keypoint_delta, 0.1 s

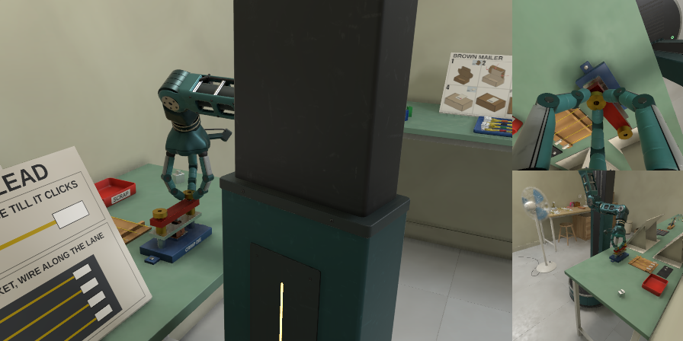R -143 409 998, 1 100 -6, -3 -6 -100, 23, tips 0 -21 151, 16 9 150, -18 10 152. Base. Camera 514, 0 34 94, 100 -1 0

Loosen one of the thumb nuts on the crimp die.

R501499500488499487516502522t500508496i491491494m509493496 B500500500
